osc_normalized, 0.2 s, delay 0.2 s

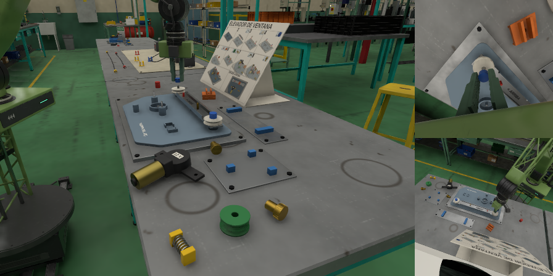R 836 -33 72, 0 0 -100, 100 -8 0, 19. Base. Camera 1014 -997 301, -7 90 -42, 100 7 -1

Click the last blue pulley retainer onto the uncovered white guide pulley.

[0.000, 0.000, -0.030, 0.000, 0.000, 0.000, 1.00, 0.000, 0.000, 0.000]
